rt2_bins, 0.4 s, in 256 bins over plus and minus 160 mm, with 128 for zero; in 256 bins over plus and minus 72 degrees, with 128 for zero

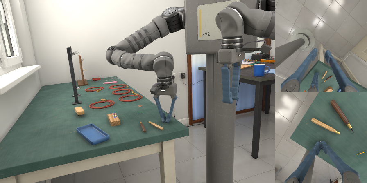R 355 -162 12, 0 0 -100, 14 -99 0, 0. L 420 110 155, 0 0 -100, 97 -26 0, 30. Camera 1142 213 367, -81 -53 -24, -53 85 -8

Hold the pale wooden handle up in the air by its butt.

0 125 145 128 128 128 128 255 128 128 128 128 128 128 193
